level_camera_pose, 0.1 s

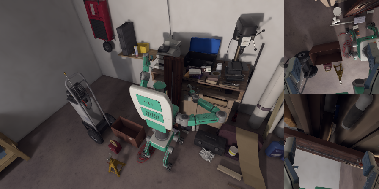R 410 1271 1441, -15 4 99, 0 100 -4, 116. L -90 1063 1693, 0 100 0, 84 0 -54, 116. Base. Camera 1332, -11 66 74, 99 16 0
R602818610485504599500600496116 L478766673500600500584500446116 B500500500

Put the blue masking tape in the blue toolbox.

R605817615494513599500599486076 L477766673500600500584500446116
